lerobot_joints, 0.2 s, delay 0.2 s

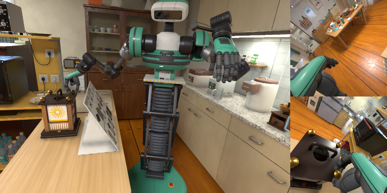R joints -26 33 37 127 8 -106 70, 250 -546 1062, 0 0 -100, 2 -100 0, 20, tips 15 29 124, 24 63 125, 6 64 125, -10 43 56, -22 41 51. L joints 61 33 -35 103 41 -103 37, 534 167 1268, 0 0 -100, -100 0 0, 96, tips 15 12 123, 21 -106 124, 4 -106 125, -13 -107 122, -28 -104 102. Torso joints 437. Base. Camera 1145 -35 1367, -95 -8 -32, -10 99 6
{"right_j1.pos": -26.0, "right_j2.pos": 33.0, "right_j3.pos": 37.1, "right_j4.pos": 127.2, "right_j5.pos": 7.6, "right_j6.pos": -105.8, "right_j7.pos": 70.4, "right_grip.pos": 21, "right_thumb_x.pos": 15.4, "right_thumb_y.pos": 28.6, "right_thumb_z.pos": 124.4, "right_index_x.pos": 23.9, "right_index_y.pos": 63.4, "right_index_z.pos": 125.5, "right_middle_x.pos": 6.4, "right_middle_y.pos": 63.9, "right_middle_z.pos": 124.6, "right_ring_x.pos": -10.2, "right_ring_y.pos": 42.8, "right_ring_z.pos": 55.9, "right_little_x.pos": -21.7, "right_little_y.pos": 41.4, "right_little_z.pos": 51.2, "left_j1.pos": 61.3, "left_j2.pos": 32.7, "left_j3.pos": -35.1, "left_j4.pos": 102.9, "left_j5.pos": 40.9, "left_j6.pos": -102.8, "left_j7.pos": 37.5, "left_grip.pos": 100, "left_thumb_x.pos": 15.0, "left_thumb_y.pos": 12.0, "left_thumb_z.pos": 123.1, "left_index_x.pos": 21.1, "left_index_y.pos": -105.6, "left_index_z.pos": 124.2, "left_middle_x.pos": 4.0, "left_middle_y.pos": -106.2, "left_middle_z.pos": 125.3, "left_ring_x.pos": -12.6, "left_ring_y.pos": -106.9, "left_ring_z.pos": 121.5, "left_little_x.pos": -28.2, "left_little_y.pos": -104.4, "left_little_z.pos": 102.2, "t1.pos": 436.8, "forward.pos": 0.0, "left.pos": 0.0, "turn_left.pos": 0.0}

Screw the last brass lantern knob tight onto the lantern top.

{"right_j1.pos": -36.3, "right_j2.pos": 31.3, "right_j3.pos": 45.6, "right_j4.pos": 130.1, "right_j5.pos": 20.0, "right_j6.pos": -88.2, "right_j7.pos": 50.9, "right_grip.pos": 26, "right_thumb_x.pos": 14.8, "right_thumb_y.pos": 25.2, "right_thumb_z.pos": 124.6, "right_index_x.pos": 23.5, "right_index_y.pos": 66.3, "right_index_z.pos": 125.6, "right_middle_x.pos": 6.4, "right_middle_y.pos": 66.8, "right_middle_z.pos": 124.9, "right_ring_x.pos": -10.3, "right_ring_y.pos": 43.1, "right_ring_z.pos": 55.5, "right_little_x.pos": -21.1, "right_little_y.pos": 40.9, "right_little_z.pos": 51.6, "left_j1.pos": 61.4, "left_j2.pos": 32.6, "left_j3.pos": -35.1, "left_j4.pos": 102.9, "left_j5.pos": 41.0, "left_j6.pos": -102.9, "left_j7.pos": 37.5, "left_grip.pos": 100, "left_thumb_x.pos": 15.0, "left_thumb_y.pos": 12.0, "left_thumb_z.pos": 123.1, "left_index_x.pos": 21.1, "left_index_y.pos": -105.6, "left_index_z.pos": 124.2, "left_middle_x.pos": 4.0, "left_middle_y.pos": -106.2, "left_middle_z.pos": 125.3, "left_ring_x.pos": -12.6, "left_ring_y.pos": -106.9, "left_ring_z.pos": 121.5, "left_little_x.pos": -28.2, "left_little_y.pos": -104.4, "left_little_z.pos": 102.2, "t1.pos": 436.0, "forward.pos": 0.0, "left.pos": 0.0, "turn_left.pos": 0.0}
